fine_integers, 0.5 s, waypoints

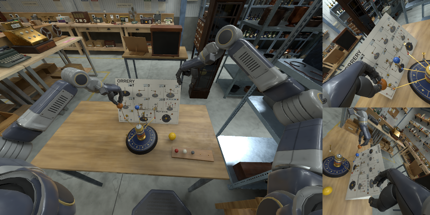R 582 -99 1173, 0 0 -100, 45 89 0, 38, tips 15 20 124, 24 73 125, 6 73 125, -10 40 66, -21 39 60. L 547 268 1061, 0 1 -100, -86 50 0, 5, tips 15 -36 125, 24 -57 125, 7 -56 126, -10 -40 66, -22 -39 59. Base. Camera 115 4 1482, 69 3 -73, 4 -100 0
58246,-9853,117253,7320,30523,-42,3774,1482,2005,12430,2384,7278,12537,580,7280,12517,-996,4004,6631,-2106,3870,5967,54696,26841,106144,-15633,27193,125,536,1501,-3627,12461,2371,-5736,12546,661,-5589,12556,-1020,-4017,6601,-2156,-3917,5944,0,0,0

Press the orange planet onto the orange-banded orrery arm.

58241,-9866,117253,7321,30525,-33,3765,1493,1935,12428,2382,7284,12535,579,7274,12521,-1002,4000,6615,-2071,3865,5974,54709,26817,105957,-15633,27193,124,0,1608,-5168,12068,2227,-4764,12349,565,-4552,12263,-1020,-4017,6401,-2056,-3917,5744,-7,1,-1
